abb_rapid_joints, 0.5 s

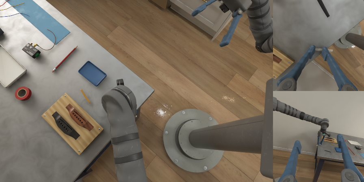R joints -9 28 40 138 -93 95 -87, 344 -238 274, 41 91 -7, 86 -36 35, 124. L joints 73 24 -81 88 -142 111 -52, 555 80 17, 0 0 -100, -98 -20 0, 23. Camera 475 172 735, 8 -28 -96, -96 -28 0
T_ROB_R: MoveAbsJ [-9.5,27.8,40.2,137.9,-92.6,95.5,-87.2], vmax, fine, tool0;
T_ROB_R: g_MoveTo 124.0;
T_ROB_L: MoveAbsJ [72.8,23.8,-80.9,87.5,-141.9,111.1,-52.4], vmax, fine, tool0;
T_ROB_L: g_MoveTo 23.5;

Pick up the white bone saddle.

T_ROB_R: MoveAbsJ [-9.5,27.8,40.1,137.9,-92.6,95.4,-87.2], vmax, fine, tool0;
T_ROB_L: MoveAbsJ [73.7,24.2,-82.7,87.8,-139.9,109.1,-65.4], vmax, fine, tool0;
T_ROB_L: g_MoveTo 23.7;
